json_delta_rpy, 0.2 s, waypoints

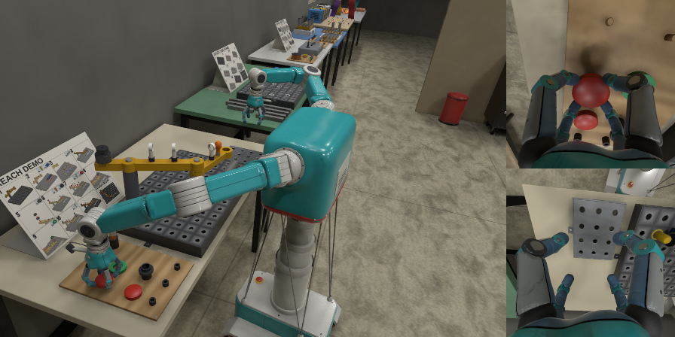R 395 -315 179, 0 1 -100, 54 84 1, 80, tips 0 -47 123, 47 0 123, 0 47 123, -47 0 123. L 410 672 -4, 1 1 -100, 90 -44 1, 46, tips 0 30 122, 29 0 123, 0 -29 122, -30 0 123. Base. Camera -277 1207 868, 34 -79 -50, -90 -43 7

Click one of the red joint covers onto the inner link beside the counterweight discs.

{"right": {"position": {"x": 0.2, "y": -0.1, "z": -0.1}, "index": {"index_x": 0.5, "index_y": 0.0, "index_z": -0.1}, "middle": {"middle_x": 0.0, "middle_y": -0.1, "middle_z": 0.0}, "ring": {"ring_x": -0.2, "ring_y": 0.0, "ring_z": 0.0}}, "left": {"position": {"x": -0.3, "y": 0.5, "z": 14.2}, "grip": 0.24, "thumb": {"thumb_x": 0.0, "thumb_y": -12.4, "thumb_z": -4.4}, "index": {"index_x": -19.7, "index_y": 0.0, "index_z": -7.4}, "middle": {"middle_x": 0.0, "middle_y": 18.7, "middle_z": -7.2}, "ring": {"ring_x": 19.7, "ring_y": 0.0, "ring_z": -7.3}}}
